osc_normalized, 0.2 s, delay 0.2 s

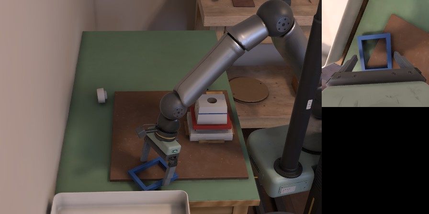R -10 567 858, -9 26 -96, 95 32 0, 110. Base. Camera -1019 840 1904, 76 -22 -61, -26 -96 2

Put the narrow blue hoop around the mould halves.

[0.000, 0.000, -0.004, 0.000, 0.000, 0.000, -1.00, 0.000, 0.000, 0.000]
